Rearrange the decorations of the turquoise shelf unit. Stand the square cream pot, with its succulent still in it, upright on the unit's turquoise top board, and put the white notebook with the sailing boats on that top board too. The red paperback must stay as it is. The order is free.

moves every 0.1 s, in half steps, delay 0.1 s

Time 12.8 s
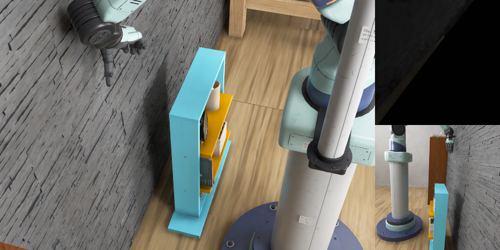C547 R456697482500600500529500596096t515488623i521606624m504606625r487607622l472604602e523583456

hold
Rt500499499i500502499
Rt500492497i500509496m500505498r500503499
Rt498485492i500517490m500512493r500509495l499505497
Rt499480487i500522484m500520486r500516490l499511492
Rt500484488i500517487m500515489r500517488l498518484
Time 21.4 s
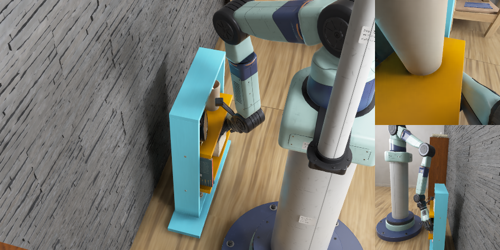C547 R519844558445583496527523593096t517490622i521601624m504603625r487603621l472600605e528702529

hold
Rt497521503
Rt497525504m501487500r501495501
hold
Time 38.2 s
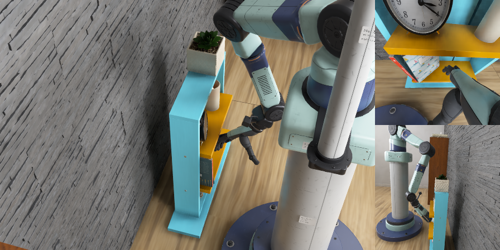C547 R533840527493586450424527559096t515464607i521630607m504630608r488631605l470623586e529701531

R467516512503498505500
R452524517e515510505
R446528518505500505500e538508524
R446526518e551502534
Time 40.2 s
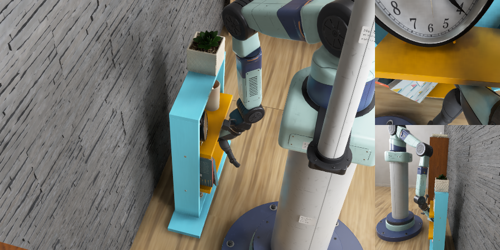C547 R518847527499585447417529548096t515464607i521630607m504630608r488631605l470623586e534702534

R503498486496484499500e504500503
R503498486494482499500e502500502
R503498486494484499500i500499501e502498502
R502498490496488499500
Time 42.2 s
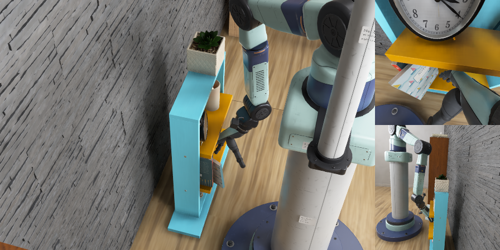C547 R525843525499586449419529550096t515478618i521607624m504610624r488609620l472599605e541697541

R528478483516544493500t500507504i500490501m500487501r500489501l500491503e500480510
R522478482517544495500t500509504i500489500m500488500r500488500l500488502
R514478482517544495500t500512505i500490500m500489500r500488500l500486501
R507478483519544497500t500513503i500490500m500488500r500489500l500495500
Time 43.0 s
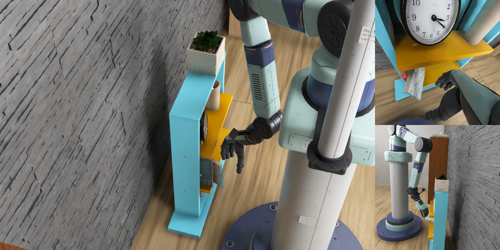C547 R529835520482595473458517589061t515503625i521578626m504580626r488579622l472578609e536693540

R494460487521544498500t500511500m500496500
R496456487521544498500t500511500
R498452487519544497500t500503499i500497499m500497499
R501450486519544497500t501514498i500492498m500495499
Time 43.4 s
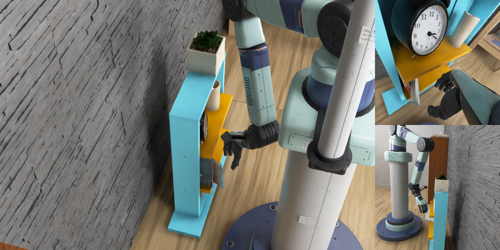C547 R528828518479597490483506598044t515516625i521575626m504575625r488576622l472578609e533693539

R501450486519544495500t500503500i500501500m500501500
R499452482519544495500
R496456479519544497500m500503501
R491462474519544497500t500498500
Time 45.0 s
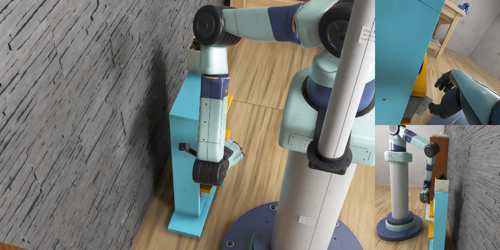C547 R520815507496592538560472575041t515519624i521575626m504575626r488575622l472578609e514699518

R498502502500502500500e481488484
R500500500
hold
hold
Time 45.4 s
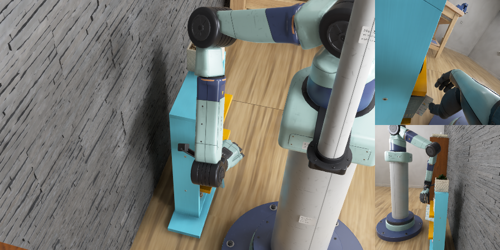C547 R520816507496592538561472574041t515519624i521575626m504575626r488575622l472578609e512697516

R500500500
hold
R500504502
R499518504504500503500e490506480
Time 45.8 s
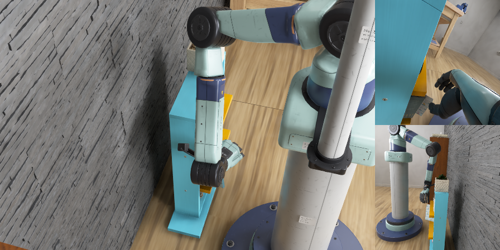C547 R520816507496592538560472574041t515519624i521575626m504575626r488575622l472578609e512697516

R498534510505498505500e479512461
R497550514e476518447
R495558517e480522445
R497558518e480524443
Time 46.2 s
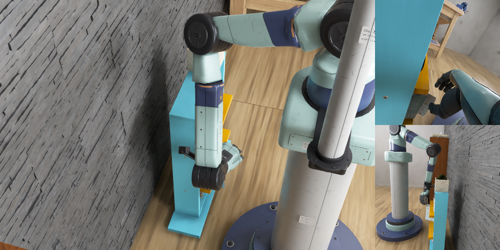C547 R519822509494591540560471574041t515519624i521575626m504575626r488575622l472578609e508700508

R497554516e469516427
R497544514e461506413
R496534509e460500409
Re473498436
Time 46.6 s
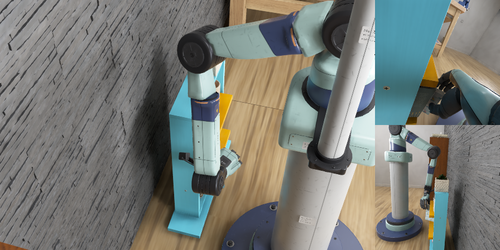C547 R519831511494591540560471574041t515519624i521575626m504575626r488575622l472578609e503703495

R497508504
R500502500500502500500
R500500500t500505500i500494500m500494500r500495500l500496500
hold
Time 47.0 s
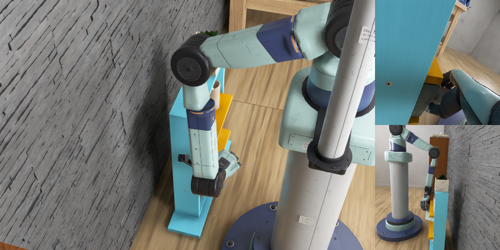C547 R518833512494591540561472574041t515519624i521575626m504575626r488575622l472578609e501702491

Rt500505500i500494500m500494500r500495500l500496500
Rt500504500i500494500m500494500r500495500l500496500
Rt500504500i500494500m500494500r500495500l500495500
Rt500504500i500494500m500494500r500495500l500495500
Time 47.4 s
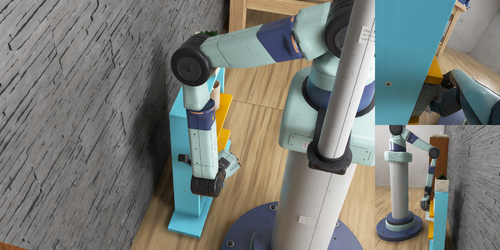C547 R519832512494591540561471574027t515525624i521567626m504567626r488568622l472572609e501702491

Rt500504500i500494500m500494500r500495500l500495500
Rt500504500i500494500m500494500r500495500l500495500
Rt500504500i500494499m500494499r500495500l500494500
Rt500504500i500494499m500494499r500495500l501494500
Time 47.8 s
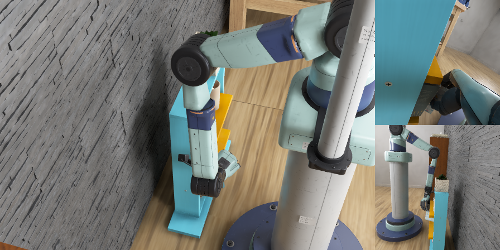C547 R519832512494591540561471574015t515529624i521559626m504559626r488562622l472566609e501702491

Rt500505500i500494500m500494500r500495500l501494500
Rt500505500m500495500r500495500l500494500
Rt500501500i500500499m501500500r500492500l500491500
Rt501515495i500493497m501498498
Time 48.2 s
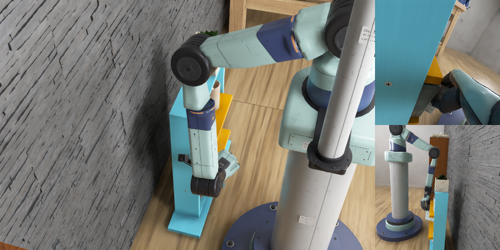C547 R519832512494591540561471574007t515532625i521554626m504553626r488556622l472558610e501702491

Rt503528488i499487493m501494496
Rt505536482i499481491m500490494
Rt504533483m500489494
Rt505533484i500479490m501488494r500498500l500499500
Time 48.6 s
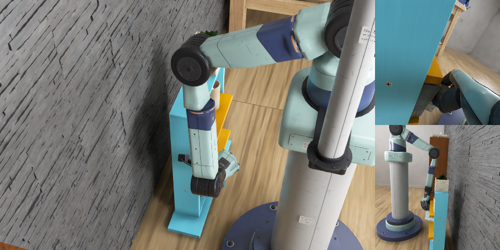C547 R519832512494591540561472574003t515537623i518555625m504554625r488550622l472552610e501702491

Rt504532484i503477489
hold
Ri500477489
hold
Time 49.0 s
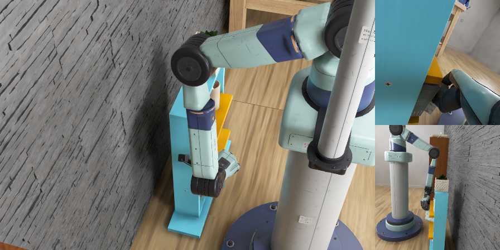C547 R519832512494591540561471574003t516537623i519556625m506554625r488548622l472551610e501702491

hold
R510496502
R522490504
R540488503i498479490
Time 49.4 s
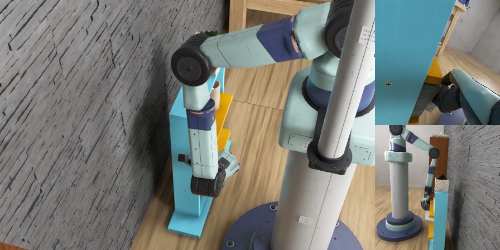C547 R519832512494591540561471574003t516537623i522555625m506554625r488548622l472551610e501702491

R555490502
R569494499495500503500
R577494500490500508500
R575492510483500517500
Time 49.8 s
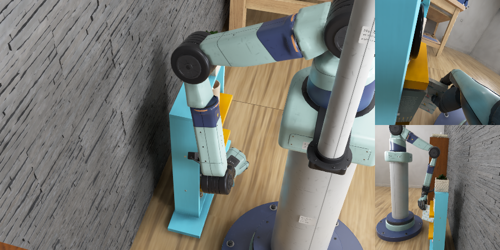C547 R529831512493592539561473574003t516537623i519555625m506554625r488548622l472551610e502701493

R569486523475502524500t503531484i500478489
R558478535470502531500e501456551
R551470544467502533500
R544462547467500533500
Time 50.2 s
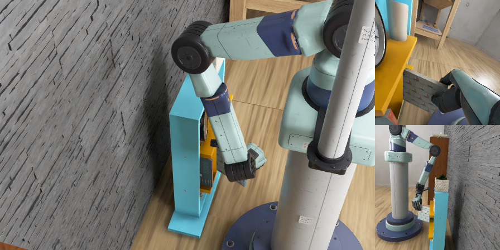C547 R540828516479594525564493577003t516537623i521555625m506554625r488548622l472551610e502695501

R539458544467500533500
R536456535467498534500
R536454527467496534500
R537450517469496535500
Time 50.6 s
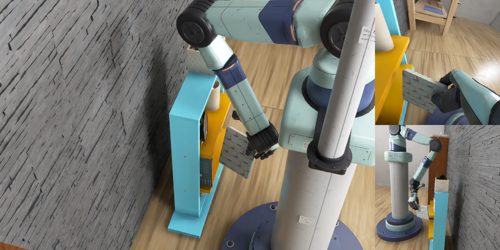C547 R546821522461592507562521575003t516537623i521555625m506554625r488548622l472551610e510687520

R537444509469494535500
R539438499469494537500
R540432493468494539500e615452603
R541424487470494539500t503531485m499487494e615450589
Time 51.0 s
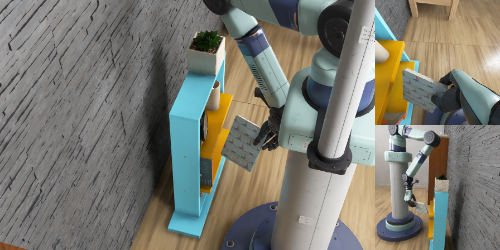C547 R552811523443581489553547571003t516537623i521555625m506554625r488548622l472551610e527678540

R539416485472496540500e614448576
R535408486472498540500e612440566
R529400489472500540500e606432555
R518392493472500541500e594424542
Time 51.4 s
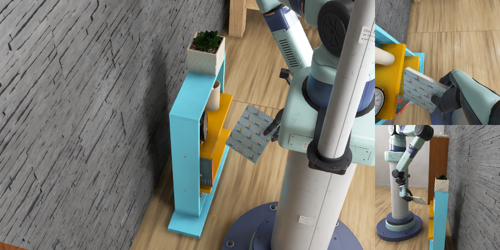C547 R558796520427564476540569561003t516536624i521555625m505553625r488548622l472551610e546668552

R506386499474502542500e580418531
R487384506472506540500e561412520
R468386508473508538500e541408510
R439396509471510535500e516412499
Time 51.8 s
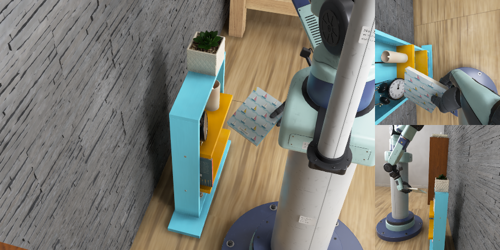C547 R558776519414541470523585547003t517536624i521555625m505553625r488548622l472551610e557653556

R417412507472510531500e496422491
R398438503473508525500e476442485
R388464499476508520500e465460483
R391488498479506514500e458480484
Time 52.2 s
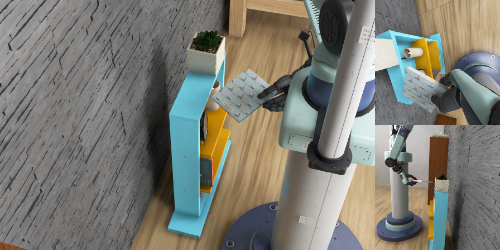C547 R544761520407520470511594531003t517536624i521555625m505553625r488548622l472551610e554641554

R396502499482506511500e458492484
R406510501484504507500e462498487
R416512504487504506500e466500487
R427512511489504504500t501531485m500489494
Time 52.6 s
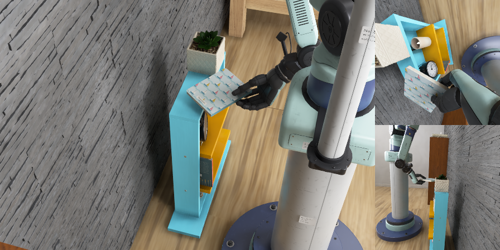C547 R526761520405511471505598520003t517536624i521555625m505553625r488548622l472551610e548640551

R436510514491504502500
R450506517493504503500
R461502515493502503500
R475502512
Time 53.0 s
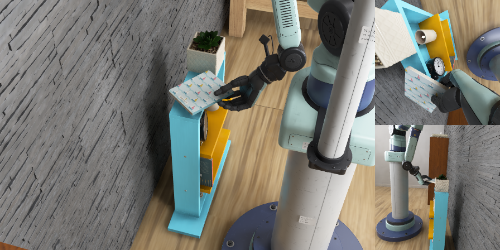C547 R515762522404508473504599515003t517536624i521555625m503553625r488548622l472551610e545640550

hold
R495500503
hold
hold
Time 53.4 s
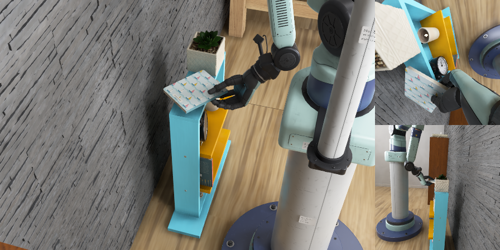C547 R513762524404507473504599513003t517536624i521555625m503553625r488548622l472551610e545640550

hold
R501512504502502500500e492512499
R502522509504500499500t500531485i498478489m502490495e492520500
R502532511507500497500
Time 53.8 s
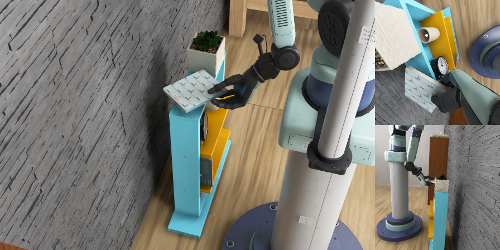C547 R513763524404507474504599514003t517536624i521555625m503553625r488548622l472551610e544641550

R504534511
R503532507505500497500
R501526504i497479490m501489494
hold
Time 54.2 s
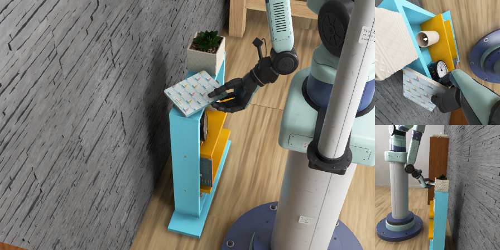C547 R513769526404510473505598517003t516536624i522554625m504554625r488548622l472551610e543646551

hold
Ri498478489m500489493
hold
hold
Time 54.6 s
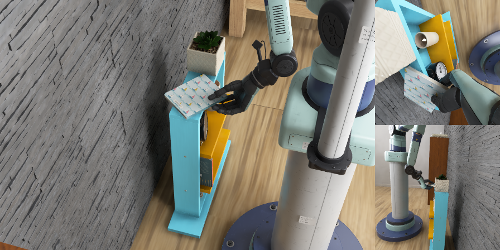C547 R513770526404510473506598517003t516536624i522555625m504553625r488548622l472551610e543646551

Rt499516494i498488495m500494497
Rt500501500i499500500m501500500
Rt500498500i499502500m501502500r500502500l500502500
Rt500497500i500504500m500504500r500505500l500505500
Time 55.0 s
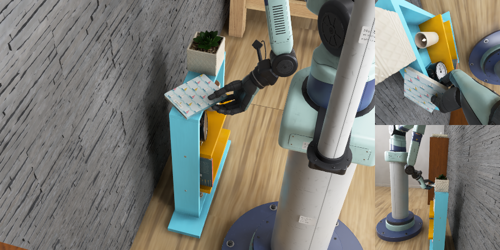C547 R513770526404510473506598517006t517534624i521556626m504554625r488548622l472551610e543646551

Rt499491500i500511500m500513501r500517500l500515500
Rt499490500i500512499m500513500r500514500l500515500
Rt499494500m500508500r500509499l500510500
Rt499499500i500503500r500506500l500506500
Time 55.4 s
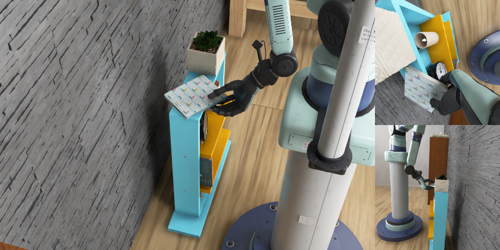C547 R513770526404510473506598517026t516526624i521567625m505567625r488563622l472565610e543646551

Ri500499500
hold
R507502497
R520502494
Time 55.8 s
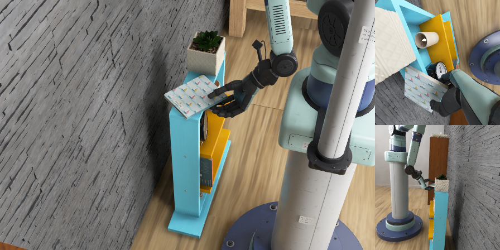C547 R513770526404510473506598517026t515526624i521568625m504567625r488567622l472569610e544646551

R537500489e513510507
R552498485e521512510
R564494486t500488500i500512500m500513500r500511500l500512500e526510511
R571488491t500483500i500517500m500516500r500512500l500517500e536504513
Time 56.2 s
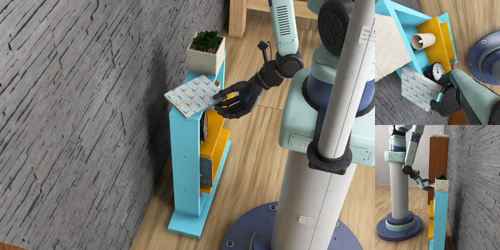C547 R519770524404510473506598517027t515526624i521568625m504568625r488568622l472570610e547648552

R572482497m500515500r500512500e536496513
R565480502i500507500r500509500e535492511
R558482503e531492510
R548484503e527494507
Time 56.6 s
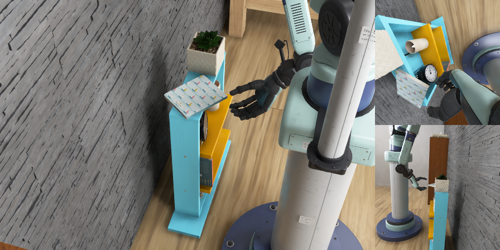C547 R531767523404510474506598517060t515510624i521584625m504584625r488583622l472586610e553647554

R536488501
R520492500
hold
hold
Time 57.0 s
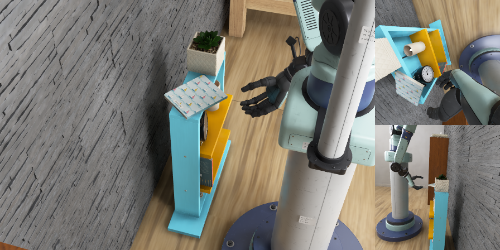C547 R537765523404510473506598517061t515509624i521584625m504585625r488585622l472586610e555647555

hold
hold
hold
hold
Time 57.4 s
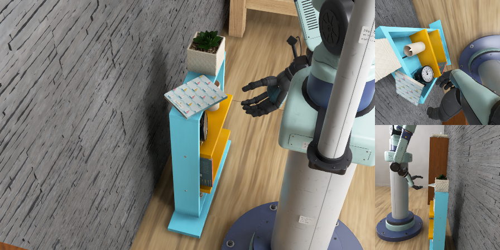C547 R537765524404510473506598517061t515509624i521584625m504585625r488585622l472586610e555647555

hold
hold
hold
hold
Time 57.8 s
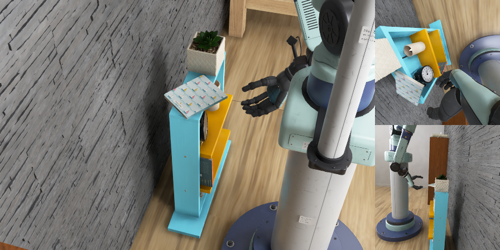C547 R537765524404510473506598517061t515509624i521584625m504585625r488585622l472586610e555647555

hold
hold
hold
hold
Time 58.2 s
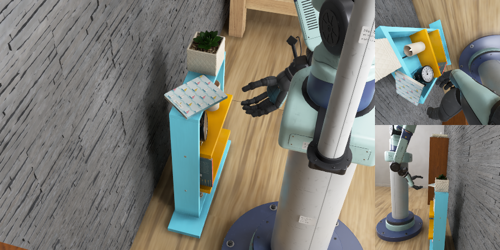C547 R537765524404510473506598517061t515509624i521584625m504585625r488585622l472586610e555647555

hold
hold
hold
hold
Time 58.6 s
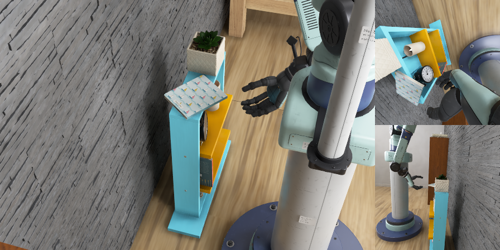C547 R537765524404510473506598517061t515509624i521584625m504585625r488585622l472586610e555647555

done
